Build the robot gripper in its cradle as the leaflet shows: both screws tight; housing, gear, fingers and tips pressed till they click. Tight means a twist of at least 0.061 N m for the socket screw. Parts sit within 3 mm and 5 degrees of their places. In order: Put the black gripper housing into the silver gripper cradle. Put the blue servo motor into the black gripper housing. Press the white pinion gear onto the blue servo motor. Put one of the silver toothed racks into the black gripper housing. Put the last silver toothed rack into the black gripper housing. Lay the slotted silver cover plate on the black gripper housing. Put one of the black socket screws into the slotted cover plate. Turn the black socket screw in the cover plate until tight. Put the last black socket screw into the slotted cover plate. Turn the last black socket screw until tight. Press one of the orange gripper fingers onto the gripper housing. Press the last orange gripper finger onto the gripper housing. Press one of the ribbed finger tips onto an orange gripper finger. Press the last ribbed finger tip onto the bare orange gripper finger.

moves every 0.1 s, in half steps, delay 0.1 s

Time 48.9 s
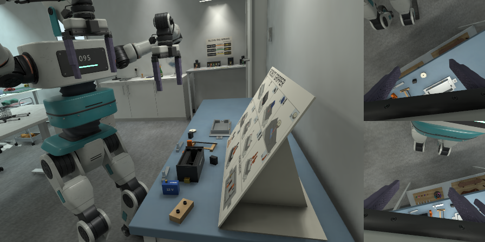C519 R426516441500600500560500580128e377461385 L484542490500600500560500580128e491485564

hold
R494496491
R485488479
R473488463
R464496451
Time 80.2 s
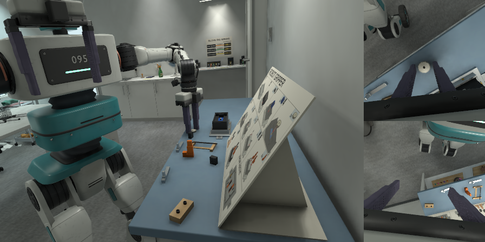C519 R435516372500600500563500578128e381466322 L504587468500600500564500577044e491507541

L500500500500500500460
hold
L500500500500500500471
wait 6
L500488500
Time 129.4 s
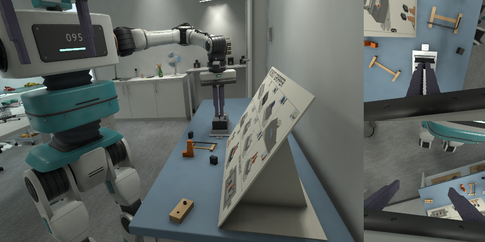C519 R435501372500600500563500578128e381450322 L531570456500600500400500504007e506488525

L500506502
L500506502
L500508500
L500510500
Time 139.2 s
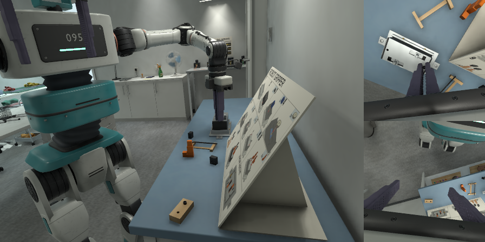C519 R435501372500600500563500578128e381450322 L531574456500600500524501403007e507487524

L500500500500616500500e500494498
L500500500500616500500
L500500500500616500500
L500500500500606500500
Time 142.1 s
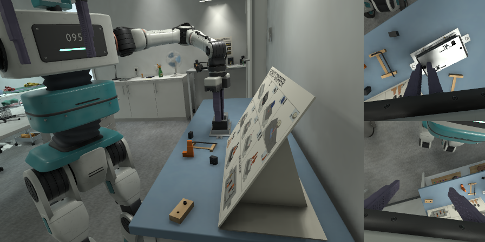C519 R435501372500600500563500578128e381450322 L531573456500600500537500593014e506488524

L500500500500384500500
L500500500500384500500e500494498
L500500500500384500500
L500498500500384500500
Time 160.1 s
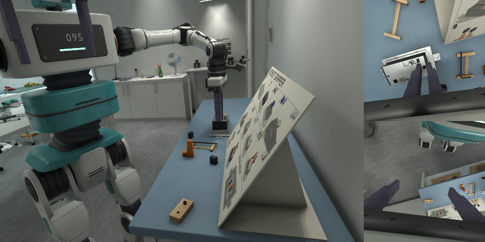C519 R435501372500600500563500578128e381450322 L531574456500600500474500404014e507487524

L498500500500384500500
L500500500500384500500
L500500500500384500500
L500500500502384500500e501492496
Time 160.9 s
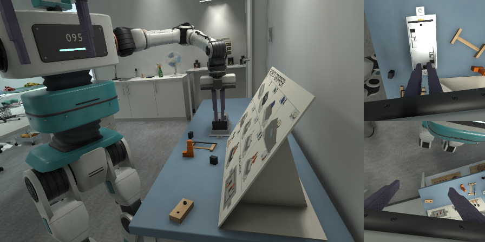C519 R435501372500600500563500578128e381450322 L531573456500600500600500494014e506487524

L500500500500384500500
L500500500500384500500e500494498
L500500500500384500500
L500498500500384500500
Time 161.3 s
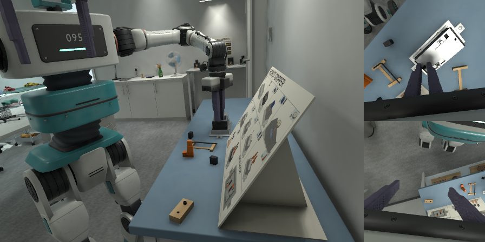C519 R435501372500600500563500578128e381450322 L531574456500600500560500580014e506487524

L500500500500384500500
L500500500500384500500
L500500500500384500500
L500500502500384500500e498496500
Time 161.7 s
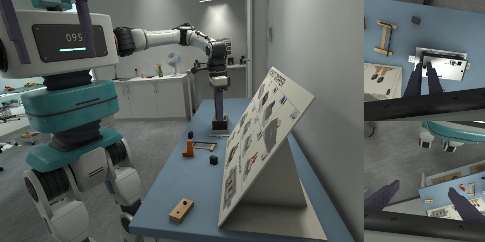C519 R435501372500600500563500578128e381450322 L531573456500600500475500597014e506488524

L500500500500384500500
L500500498500384498500
L500502500500384500500
L500500502500392500500
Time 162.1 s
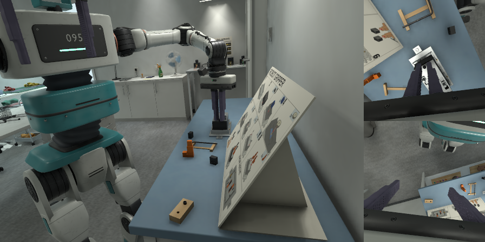C519 R435501372500600500563500578128e381450322 L531573456500600500409500542014e506488524

L500500500500432500500e499496502
L500500500
hold
L500500500500500500500
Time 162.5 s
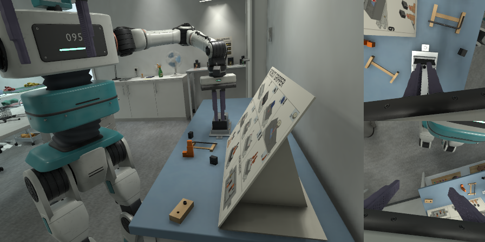C519 R435501372500600500563500578128e381450322 L531573456500600500400500502014e506488524

hold
hold
L500500500500502500486
L500500500500512500500
L500500500500550500500
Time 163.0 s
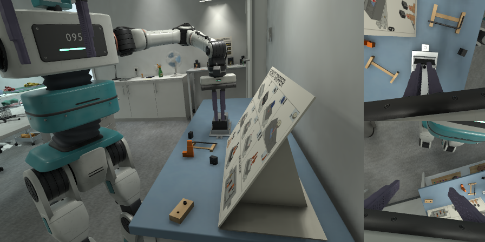C519 R435501372500600500563500578128e381450322 L531573456500600500400500506014e506488524

L500500500500588500500
L500500500500604500500
L500500500500608500500e498496500
L500500500500608500500
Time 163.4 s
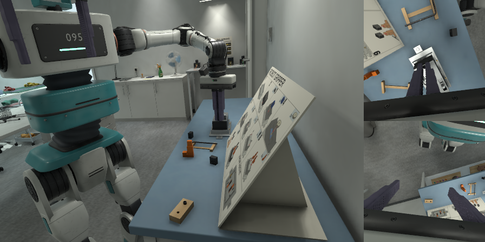C519 R435501372500600500563500578128e381450322 L531573456500600500430500572007e506488524

L500500500500608500500
L500500500500608500500
L500500500500608500500e500494498
L500500500500608500500
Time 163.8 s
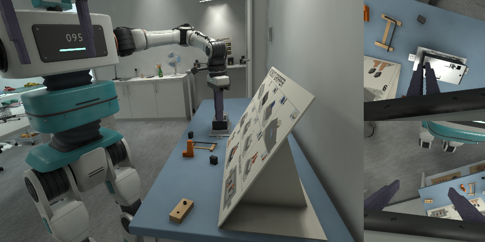C519 R435501372500600500563500578128e381450322 L531573456500600500505500600007e506488524

L500500500500608500500
L500500500500608500500
L500500500500608500500
L500500500500608500500
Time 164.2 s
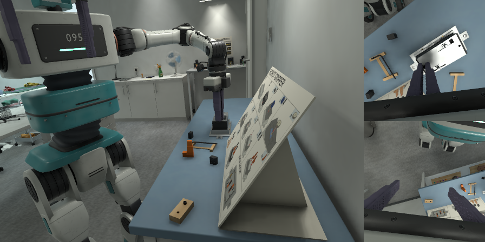C519 R435501372500600500563500578128e381450322 L531573456500600500570500571007e506488525

L500500500500608500500e500494498
L500500500500608500500
L500500500500610500500
L500500500500610500500
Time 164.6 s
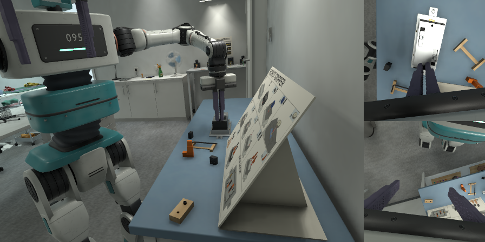C519 R435501372500600500563500578128e381450322 L531573456500600500599500486007e506488524

L500500500500608500500
L500500500500608500500e501496496
L500500500500608500500
L500500500500608500500
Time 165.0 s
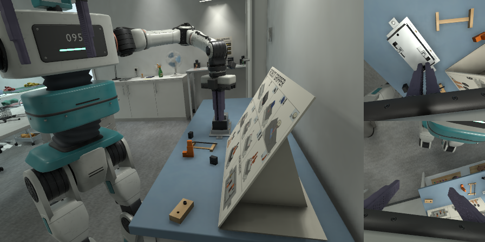C519 R435501372500600500563500578128e381450322 L531573456500600500565500424007e506487524

L500500500500600500500
L500500500500562500500
L500502500500522500500
hold
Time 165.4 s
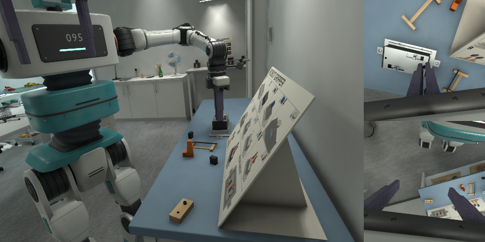C519 R435501372500600500563500578128e381450322 L531573456500600500512500401007e506488524

hold
L500502500500544500500
L500502500500582500500e500492498
L498502500500558500500
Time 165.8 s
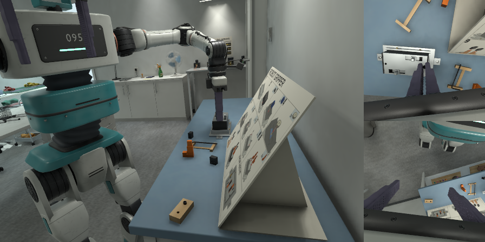C519 R435501372500600500563500578128e381450322 L531573456500600500481500402006e506487524

L498502500500520500500
hold
hold
L498502500500500502514
hold
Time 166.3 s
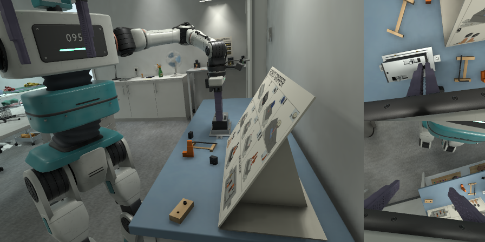C519 R435501372500600500563500578128e381450322 L531573456501600500472500404006e506487524

hold
hold
hold
hold
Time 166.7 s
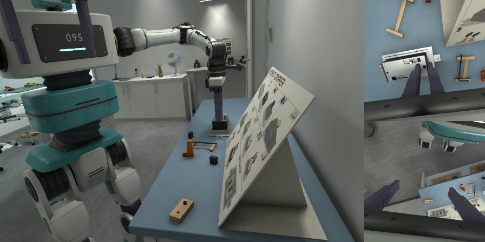C519 R435501372500600500563500578128e381450322 L531574456500600500472500404020e506487524

L502498500
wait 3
L500488500
L499476494
L489474470500494500500
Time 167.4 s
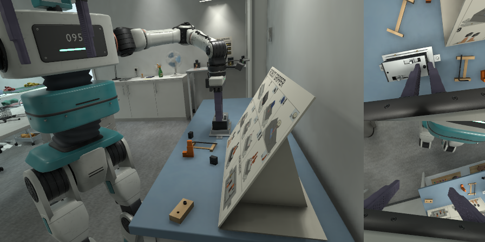C519 R435501372500600500563500578128e381450322 L531572456500600500472500404020e506486524

L480476441500486500500
L474484420500478500500
L470492409500472500500
L466496403500470500500
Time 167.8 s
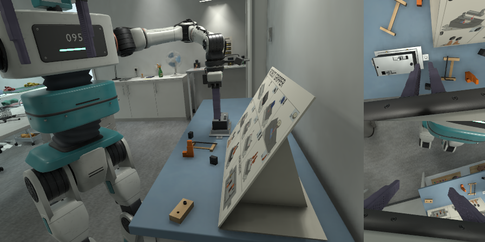C519 R435501372500600500563500578128e381450322 L526567442500600500485500401020e513483511

L464498402500468500500e531480408
L466500403500466500500
L468500403500464500500
L466500403498462500500
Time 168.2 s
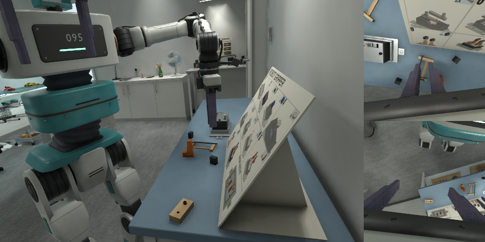C519 R435501372500600500563500578128e381450322 L518567421500600501510501400020e519480490

L466500403498462499500
L466500403498460499500e498492406
L464500404498460500500
L466498403498462500500
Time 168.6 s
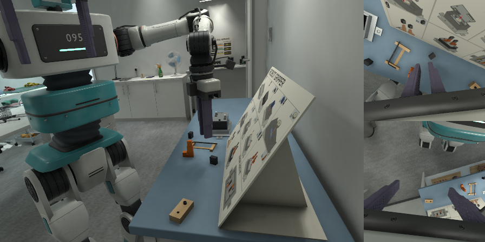C519 R435501372500600500563500578128e381450322 L510567399500600501539501408020e518480468

L466500403500462500500
L468502403500462498500
L466506403498464499500e466506410
L466510403498466499500e458508411
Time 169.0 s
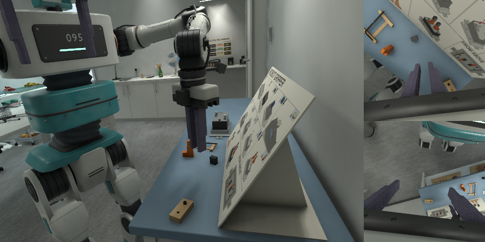C519 R435501372500600500563500578128e381450322 L503567378500600501564501423020e512482447

L469516405498468500500e453520415
L470528409498472500500e447534418
L474538418498476499500e444540423
L480542443498482499500e456534447
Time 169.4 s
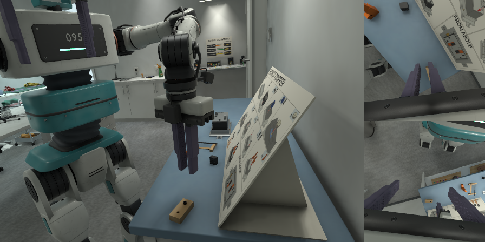C519 R435501372500600500563500578128e381450322 L495572357499600501580501440020e499489428

L491538471498488499500
L502524489
hold
hold
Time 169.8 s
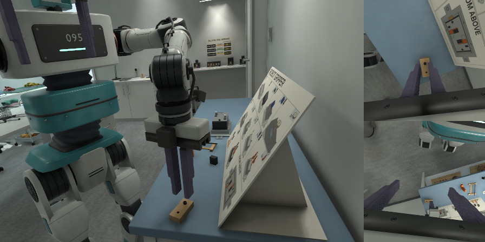C519 R435501372500600500563500578128e381450322 L493579351499600500585501447020e495492424

hold
hold
L500516500
L500528500500498500500
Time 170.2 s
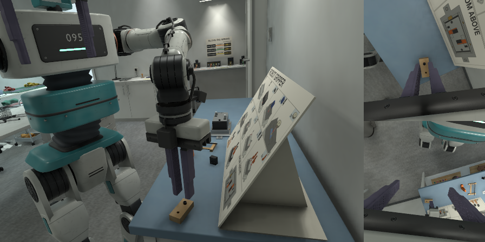C519 R435501372500600500563500578128e381450322 L493580351500600500584500446020e496493424

L500526500
L500516500
L500510500
L500506500
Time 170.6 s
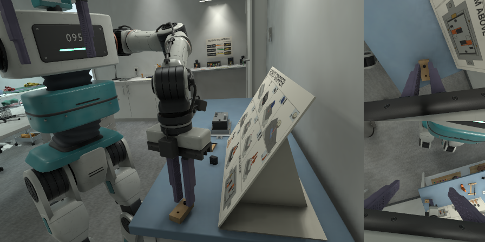C519 R435501372500600500563500578128e381450322 L493584351499600500585500447020e495496424

L500504500
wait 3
L500500500500500500480
hold
hold
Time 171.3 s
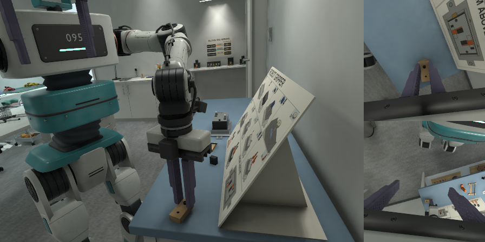C519 R435501372500600500563500578128e381450322 L493585351500600500585500447020e495496424

hold
hold
hold
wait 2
L500488500
